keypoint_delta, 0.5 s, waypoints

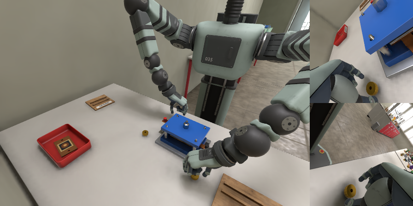R 123 426 579, 0 100 0, 97 0 -23, 28, tips 13 11 105, 13 67 106, 5 37 62, -8 34 55. L 135 428 273, 0 100 0, 97 0 -23, 28, tips 13 -11 104, 13 -67 105, 5 -36 63, -8 -34 56. Base. Camera 1239, 1 54 84, 100 -2 0

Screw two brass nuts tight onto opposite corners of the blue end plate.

R498517502514500496488500502t500508500i500489500m500500500r500500500 L502517498487500505512500499t500492500i500509500m500499500r500500499 B500500500
